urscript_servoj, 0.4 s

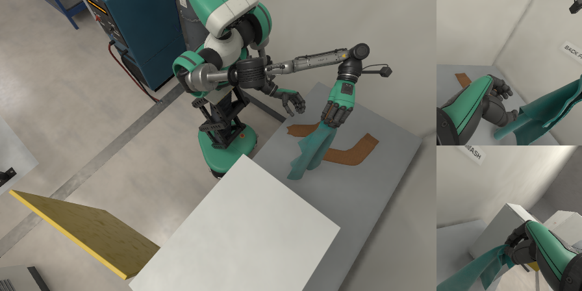R joints 123 -10 -114 42 70 -115 98, 581 -76 1342, 15 -39 -91, 34 -84 42, 0, tips 14 44 122, 19 58 125, 4 56 125, -12 52 122, -27 54 110. L joints 19 10 -54 132 -47 -93 127, 437 10 1166, 84 -44 -31, -46 -89 0, 34, tips 15 -22 124, 21 -72 125, 4 -72 126, -12 -72 122, -28 -74 109. Torso joints 367. Base. Camera 544 -589 1993, -30 27 -91, 75 66 -5
servoj([2.1384, -0.1782, -1.9847, 0.7342, 1.2253, -2.0063, 1.7034]) # right
rq_move(255) # right
set_thumb([0.014, 0.044, 0.122]) # right
set_index([0.019, 0.058, 0.125]) # right
set_middle([0.004, 0.056, 0.125]) # right
set_ring([-0.012, 0.052, 0.122]) # right
set_little([-0.027, 0.054, 0.110]) # right
servoj([0.3237, 0.1784, -0.9438, 2.3098, -0.8174, -1.6295, 2.2150]) # left
rq_move(164) # left
set_thumb([0.015, -0.022, 0.124]) # left
set_index([0.021, -0.072, 0.125]) # left
set_middle([0.004, -0.072, 0.126]) # left
set_ring([-0.012, -0.072, 0.122]) # left
set_little([-0.028, -0.074, 0.109]) # left
set_torso([0.367])
set_base([0.000, 0.000, 0.0000])

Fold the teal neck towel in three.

set_thumb([0.021, 0.080, 0.099]) # right
set_index([0.020, 0.034, 0.114]) # right
set_middle([0.005, 0.043, 0.119]) # right
rq_move(165) # left
set_middle([0.004, -0.071, 0.126]) # left
